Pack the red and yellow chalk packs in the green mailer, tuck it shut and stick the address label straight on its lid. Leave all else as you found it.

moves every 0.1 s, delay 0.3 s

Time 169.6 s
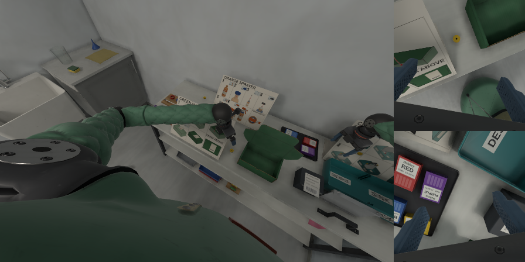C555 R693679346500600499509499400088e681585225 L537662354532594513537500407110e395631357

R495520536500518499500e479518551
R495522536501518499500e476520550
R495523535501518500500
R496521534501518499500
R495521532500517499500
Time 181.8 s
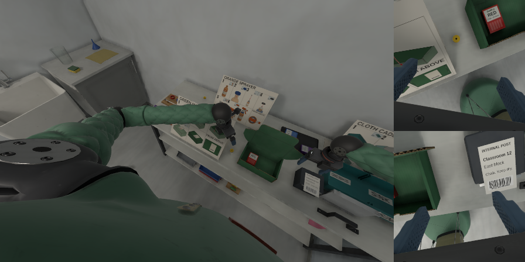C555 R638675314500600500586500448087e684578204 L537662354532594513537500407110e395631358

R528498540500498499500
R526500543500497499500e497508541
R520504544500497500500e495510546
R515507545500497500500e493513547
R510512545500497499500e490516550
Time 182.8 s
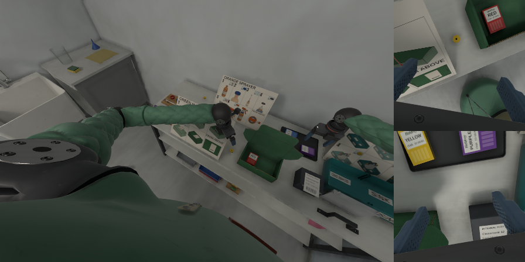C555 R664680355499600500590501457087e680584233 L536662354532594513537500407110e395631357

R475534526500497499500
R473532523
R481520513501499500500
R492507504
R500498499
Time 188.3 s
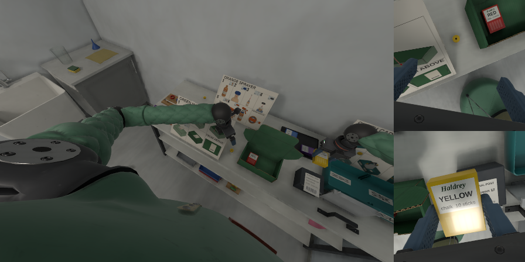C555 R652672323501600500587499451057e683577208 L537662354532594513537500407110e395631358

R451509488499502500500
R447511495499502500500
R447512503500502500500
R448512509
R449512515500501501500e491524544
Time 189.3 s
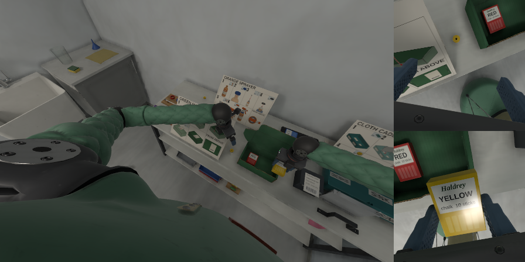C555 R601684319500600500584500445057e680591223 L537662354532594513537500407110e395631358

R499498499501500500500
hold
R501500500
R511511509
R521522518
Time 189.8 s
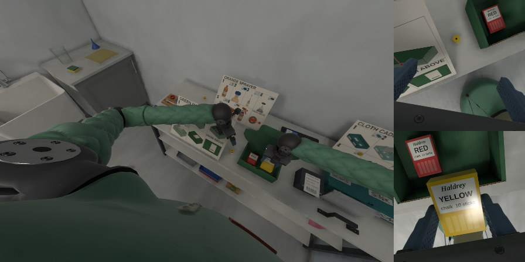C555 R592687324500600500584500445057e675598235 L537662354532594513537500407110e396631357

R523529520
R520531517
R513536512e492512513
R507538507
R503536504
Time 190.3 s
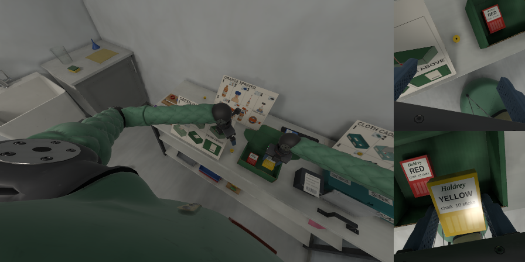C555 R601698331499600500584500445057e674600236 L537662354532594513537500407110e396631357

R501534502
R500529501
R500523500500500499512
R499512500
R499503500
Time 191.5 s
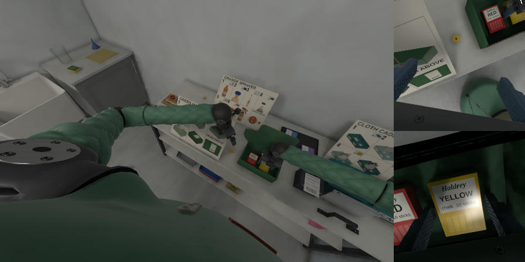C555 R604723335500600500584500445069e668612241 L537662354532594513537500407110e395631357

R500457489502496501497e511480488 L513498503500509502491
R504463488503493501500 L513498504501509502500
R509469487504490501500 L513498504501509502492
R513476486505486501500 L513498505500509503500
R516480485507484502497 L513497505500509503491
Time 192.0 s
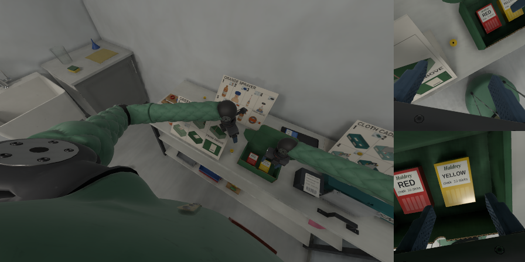C555 R604705331500600502585501448067e673602236 L543662356530595509525501403084e402629361

R518481484507484502500 L513498504500509502500
R518481484507484501500 L512498504500509502492
R517481485507483501500 L512498504501509502500
R517482486507483502496 L512498504501508502491
R518483488508484502500 L512499506500508502500
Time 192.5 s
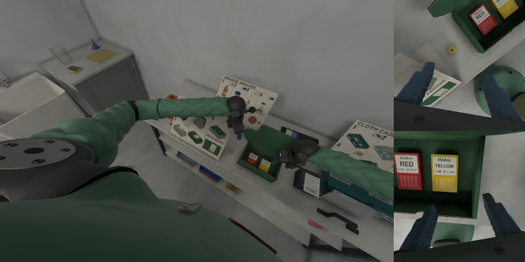C555 R611692324495599512596508472063e680592219 L550662358527596504508502400067e411627365

R518485490508484501496 L512499506500509502492
R518487494507483501500 L511499506500509502500
R518488498507484502496 L510500507500509502500
R519488500507484502500e502486489 L509501507500509502500
R519489501507484501496 L509501508501509502500
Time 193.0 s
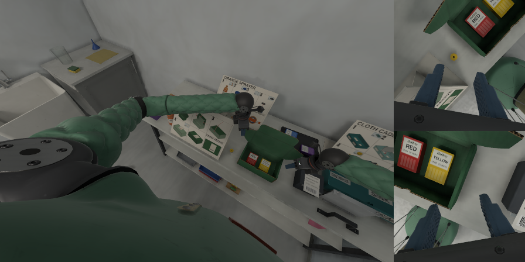C555 R622683317487596524599512504055e683581201 L558662362523597501491503400042e420624369

R519489502507484501500 L508502509501509502500
R519490501507483501496 L508502509500509502497
R519490502508483501500 L507502510500509502497
R517490502508484502497 L506503510501508502500
R516492505507484501500 L506504511501508502500
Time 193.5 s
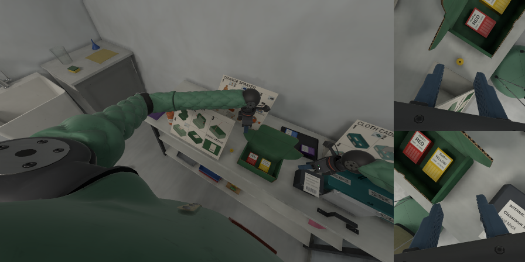C555 R632678317476592530592512536047e683573192 L563663366519598497474502404042e427621372

R512496508507483501500 L506503511500509502500
R508499514507483501500 L506503511500509502500
R505502517507484501500 L506504511501509502500
R502505520507484502500 L506504511501509502500
R499505521507485501500 L506503510500508502500
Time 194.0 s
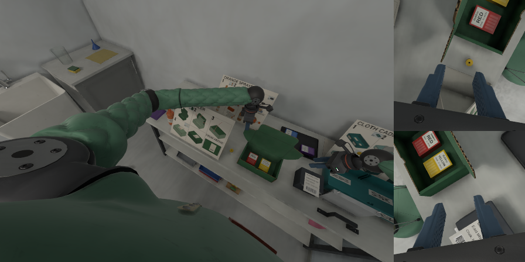C555 R642674320463587533576507565040e683572189 L568665373514599495457501410039e433618375

R498503513505490500500 L503501506
hold
R498497499
R498497499
hold
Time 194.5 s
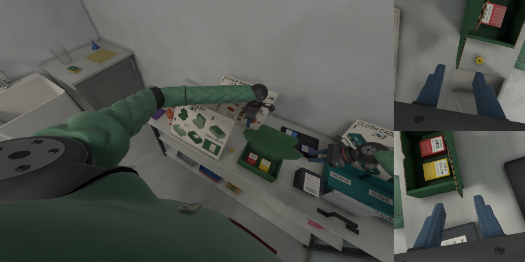C555 R644677329452582532555500583040e682577197 L571668378509599493445499417039e439616375

hold
R500500501
hold
hold
hold
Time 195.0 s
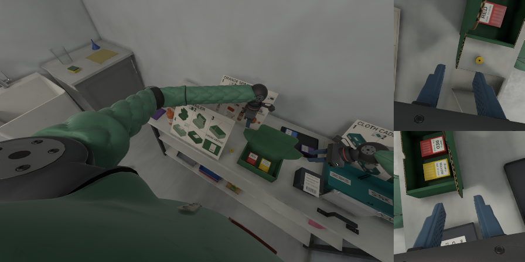C555 R644677330452582532555500583040e683577198 L571667378509599494445500416039e439616376

R493507502500500500497e500505515 L499508498500500500497
R488516505 L501519498
R487519507 L502524498
R488518507500500500497 L502522498e509507495
R488516506 L501520498501500499497
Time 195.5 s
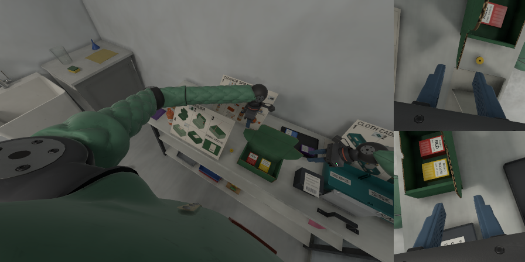C555 R643678331452582532555500583040e683578199 L571669378509599493445500416039e439616375

R490513505500500499497 L500517498
R492508503 L499511497500500500497
hold
hold
R499498498500500500497 L498498500500500500497
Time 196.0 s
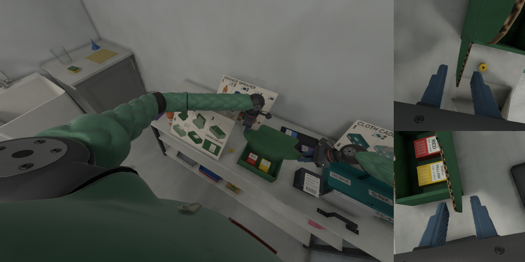C555 R637689334452582532555500584031e681583206 L573682377510599494445500416033e440621372

R499498499
R499498500500500500497 L499498500500500500497
hold
R498499499500500500497 L499499499500500499497
hold
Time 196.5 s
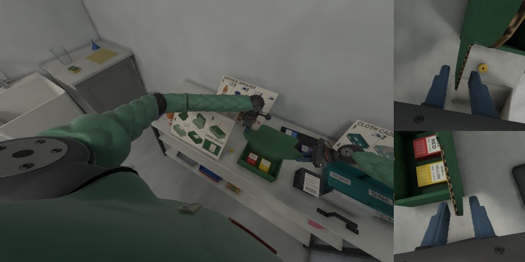C555 R637690335452582532555500584028e682584207 L573683377509599494445500416027e441622372

R499498499500500500497 L498498499500500500497
hold
R499498499500500500497 L499499499500500500497
L499499500
R498498500500500499497 L499498500500500500497
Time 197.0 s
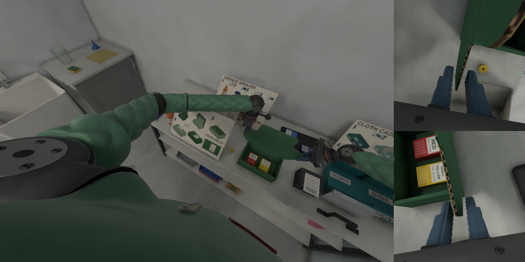C555 R637690334452582532555500584019e681584207 L573683377510599493445500416018e441622372

hold
R498498499500500500497 L498499499500500500497
hold
R499498499500500500497 L498499499500500500497
L499498499
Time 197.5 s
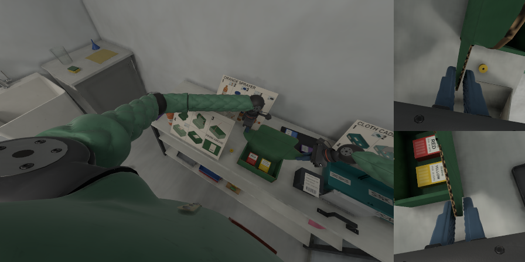C555 R637690335452582532555500584013e681584207 L573683377509599493445500416012e441622372

R499499500500500500497
hold
hold
hold
hold
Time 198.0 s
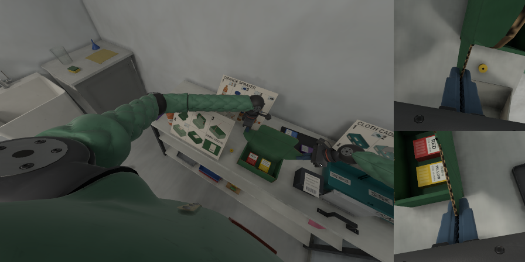C555 R637690335452582531555500584002e682584207 L573683377509599493445500416002e441622372

R498499499500500500508
L499497499
hold
hold
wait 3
R496499497500508499500 L497498496500493499500
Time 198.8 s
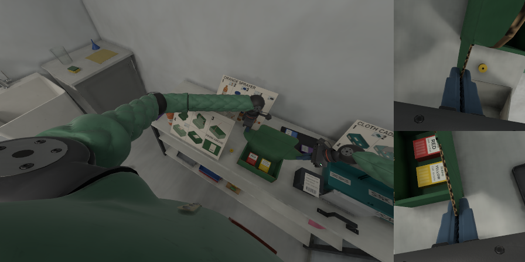C555 R637690334451582532555500584002e681584206 L573683377509599493445499416002e441621372

R494499495500515499500 L496498493500485499500
R493499493500518499500 L495498492500482500500
R492499493500518500500 L496499492500482500500
R493499494500518500500 L497499492500482499500
R492499495500518500500 L498499492500481500500
R491499496499518500500 L498499492500482500500
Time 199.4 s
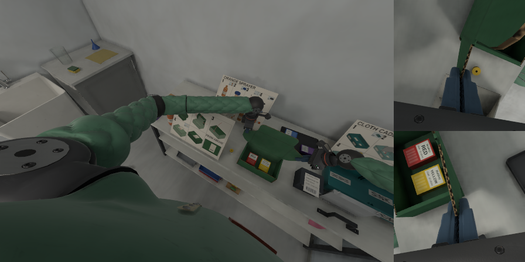C555 R635690332460582541572500570003e682582202 L572682374510599496464500407003e439624371

R491499496500518500500 L498499492499483500500
R491499497500518500500e499507501 L499499492499482500500
R491499497500518500500 L499499491500482500500e506508495
R490499497501518500500 L500499491501482499500
R490500497501518500500 L500499491501482499500
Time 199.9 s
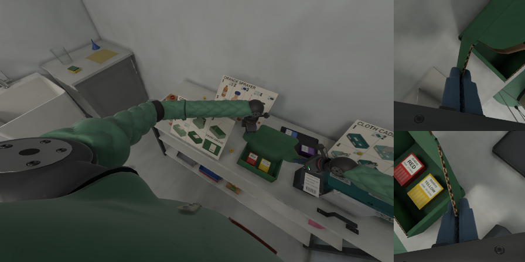C555 R632690330477582552591500541003e682582198 L571682371511599500497500400003e438629368

R489500497502518499500 L500499490501482498500
R489500498503518499500 L500500490501482497500
R489501498503517499500 L500500490502483497500
R489501498504517498500 L500500490503483497500
R489501498505517498500 L500501489503483496500
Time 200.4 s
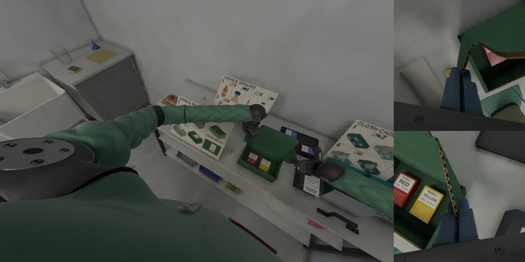C555 R628690329497581559600498508003e680588195 L571683366512599506532502405003e438634364

R489502498505517498500 L500501489503483496500
R489502499506517498500 L500501490504484495500
R489503498507517498500e490527509 L501502489505484494500e502513488
R489504498508515497500 L500503489505485493500e500513488
R489505498509514497500 L499505488506485491500e498516485
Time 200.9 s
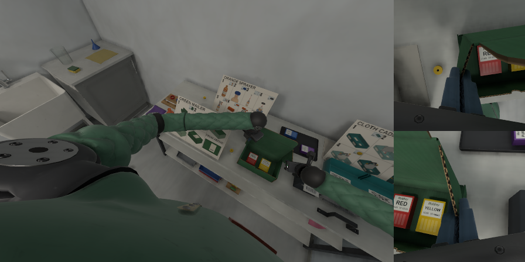C555 R623691328519575563597497475003e676600195 L572684361515598516561504421003e438642358

R490507497511514496500 L498506488507486490500
R490507497512512496500 L498507488509488490500
R491509496513510495500 L497509488510491489500
R492510495514507493500 L496510489511494489500
R493512494515504491500 L495512489513496489500
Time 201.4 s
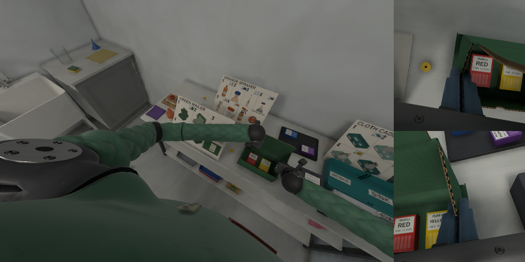C555 R618693327541561568586499449003e670615197 L572687356522592533581501441003e436650351

R495513494514502491500e486521500 L494513490514499489500e485510486
R496514494514500490500 L493514491515501490500e484507488
R497513495513499490500 L494513493514502492500e486507489
R497508496508499493500 L496508495509501495500e492505493
R498503498
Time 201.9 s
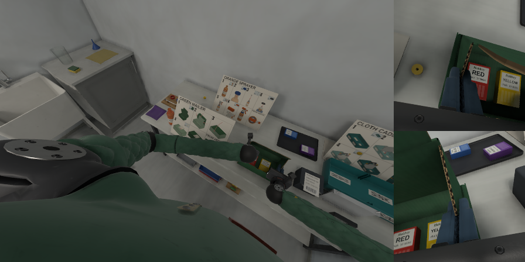C555 R615699325554534577581503442003e662629196 L571694351536575555586497449003e428658342

hold
hold
R499500499499501500490 L499499499501501499513
hold
L498498499500500500500
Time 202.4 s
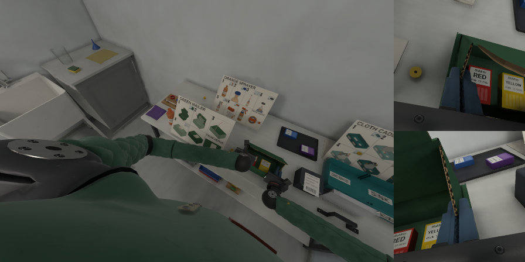C555 R615702324555522581582503443002e659634196 L570697349540567563585498448002e424660338

R499500499499500500500
L498497498
L491489491500502501500
L483481483500503502505
L478482485501506505500e486489510
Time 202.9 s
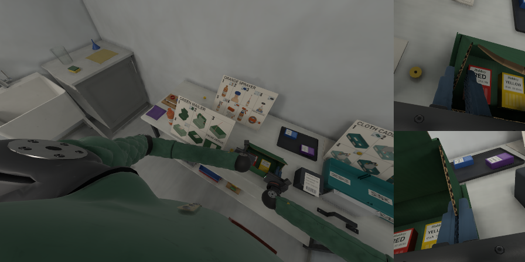C555 R615702324555522580582503443002e659634196 L570697349541566563585498447015e423660338

L478488490502510507506e485483517
L479492497502513509500
L479496498502515511506
L479496500502515511500
L480496499501514510504
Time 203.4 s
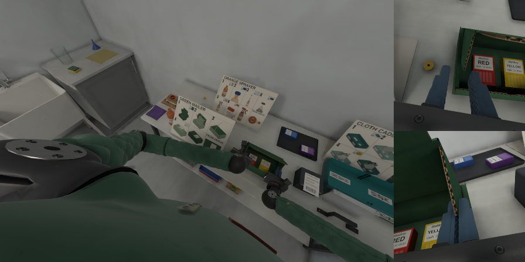C555 R615703325555522580582503443002e659634196 L560690343542569559578506437026e417656342

L485492500501514510500
L492489500502515511505e500475524
L500485501502515511500e509474526
L506482502502515511504
L509479502502515511500
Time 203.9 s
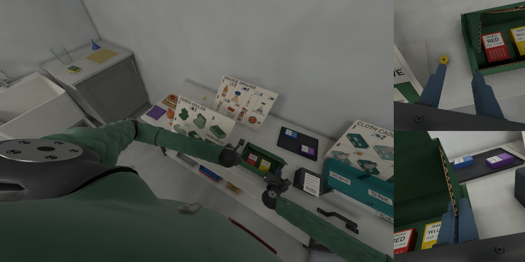C555 R615702324555522580582503443002e659634196 L552687343543576549554522419041e408644352

L510479501501514511504
L510478501502515511500
L510478501502515511504
L509479502501515511500e523472522
L510478503502515511504e524471521
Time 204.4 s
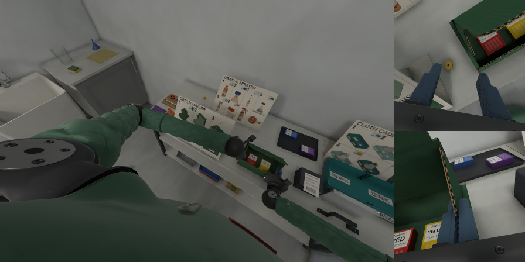C555 R615703324555522580582503443002e659634195 L556677344539582541524534409049e415631364

L512480501502514510500e526474518
L515483499501514510500
L524487498502514511500
L534493496502514511500
L543499493502514510500
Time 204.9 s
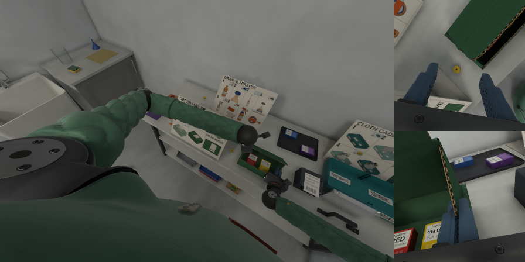C555 R615702324555522580582503443002e659634195 L562667344533588534490539408057e428617375

L547503492502514510500
L550503491502514510500e564487497
L547505491501512508500e558489494
L524510488501507504500
L500513485
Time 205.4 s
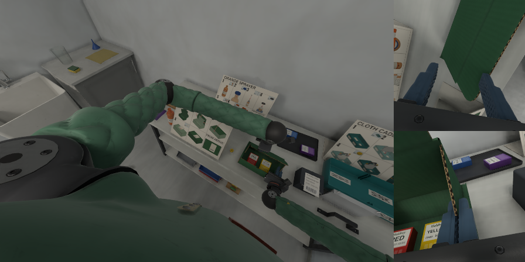C555 R616703324557522579581502441002e658634195 L584665342522593529457536417058e455609379

L488514486500500499500
L488514488
L492516491
L495518494
L497520496
